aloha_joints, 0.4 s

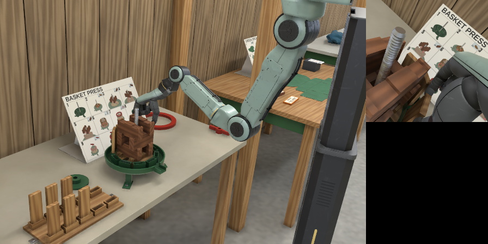R joints 18 13 103 16 -82 -15, 633 -98 187, 0 9 -100, 100 3 0, 27, tips 19 24 149, 20 85 149, 8 54 76, -14 52 67. Torso joints 749. Base. Camera -31 1373 930, 29 -86 -41, -93 -35 8
[0.317, 0.234, 1.794, 0.279, -1.432, -0.269, 0.23, 0.019, 0.024, 0.149, 0.020, 0.085, 0.149, 0.008, 0.054, 0.076, -0.014, 0.052, 0.067, 0.749, 0.000, 0.000, 0.000]

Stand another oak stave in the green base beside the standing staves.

[0.321, 0.256, 1.862, 0.290, -1.524, -0.262, 0.25, 0.019, 0.025, 0.149, 0.020, 0.091, 0.149, 0.008, 0.053, 0.076, -0.014, 0.052, 0.067, 0.748, 0.000, 0.000, 0.000]
